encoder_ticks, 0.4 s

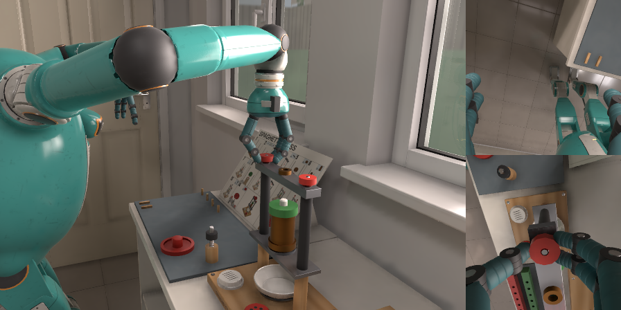R joints 74 99 -56 96 -76 95 -145, 410 -475 302, -1 0 -100, 96 -29 -1, 21, tips 0 -20 145, 12 18 146, -12 18 146. L joints 86 80 -57 126 -76 95 -22, 358 234 287, 0 0 -100, 0 -100 0, 126, tips 0 75 145, 12 -74 147, -12 -74 147. Torso joints 475. Base. Camera -101 -1084 521, 55 79 -27, 82 -57 1
2895,3173,1413,3145,1179,3127,399,21,0,-20,145,12,18,146,-12,18,146,3031,2957,1398,3486,1188,3124,1797,126,0,75,145,12,-74,147,-12,-74,147,475,0,0,2048

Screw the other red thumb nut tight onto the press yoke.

2895,3169,1417,3144,1179,3131,963,6,0,7,132,12,-4,137,-12,-3,137,3030,2957,1397,3486,1188,3123,1797,126,0,75,145,12,-74,147,-12,-74,147,475,0,0,2048
